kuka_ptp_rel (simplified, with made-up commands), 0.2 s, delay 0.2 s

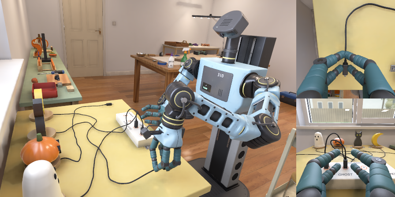R joints 32 9 -69 109 -55 -78 161, 521 33 833, 100 0 7, 0 -100 1, 22, tips 19 -19 131, 19 19 131, -19 19 131, -19 -19 131. L joints 68 35 -41 72 55 -108 111, 601 297 803, 15 1 -99, 0 -100 -1, 0, tips 18 2 128, 19 -6 131, -19 -11 131, -19 10 131. Torso joints 482. Base. Camera 871 679 1187, -45 -82 -35, -89 46 7

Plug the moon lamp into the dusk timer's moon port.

R: GRIP(22.3)
L: PTP_REL {A1 -0.15, A2 0.20, A3 0.17, A4 0.54, A5 -0.09, A6 0.24, A7 0.17}
